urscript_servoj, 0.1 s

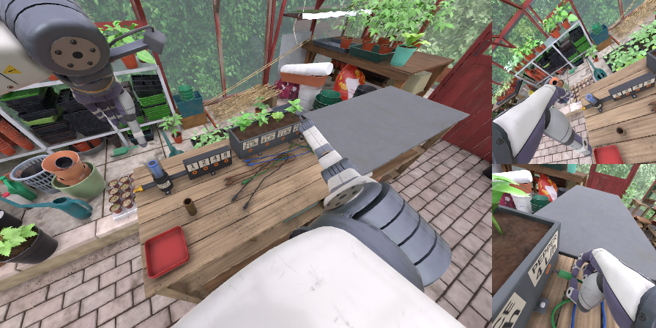R joints 21 50 5 48 9 -55 93, 487 -800 832, 41 -11 -91, -27 -96 0, 0, tips 19 39 105, 21 55 107, 6 45 63, -10 43 56, -22 42 51. L joints 111 12 -83 97 -105 96 -97, 518 -52 1229, 0 0 -100, -100 0 0, 96, tips 15 12 123, 21 -106 124, 4 -106 125, -13 -107 122, -28 -104 102. Torso joints 741. Base. Camera 111 -51 1452, 52 -43 -74, -63 -77 0
servoj([0.3623, 0.8699, 0.0943, 0.8421, 0.1511, -0.9613, 1.6155]) # right
rq_move(255) # right
set_thumb([0.019, 0.039, 0.105]) # right
set_index([0.021, 0.055, 0.107]) # right
set_middle([0.006, 0.045, 0.063]) # right
set_ring([-0.010, 0.043, 0.056]) # right
set_little([-0.022, 0.042, 0.051]) # right
servoj([1.9448, 0.2126, -1.4424, 1.6880, -1.8278, 1.6677, -1.6970]) # left
rq_move(0) # left
set_thumb([0.015, 0.012, 0.123]) # left
set_index([0.021, -0.106, 0.124]) # left
set_middle([0.004, -0.106, 0.125]) # left
set_ring([-0.013, -0.107, 0.122]) # left
set_little([-0.028, -0.104, 0.102]) # left
set_torso([0.741])
set_base([0.000, 0.000, 0.0000])

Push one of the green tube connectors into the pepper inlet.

servoj([0.3944, 0.8581, 0.0817, 0.8019, 0.1222, -0.9434, 1.6365]) # right
set_thumb([0.019, 0.048, 0.100]) # right
set_index([0.020, 0.047, 0.102]) # right
set_middle([0.006, 0.044, 0.064]) # right
set_little([-0.021, 0.042, 0.051]) # right
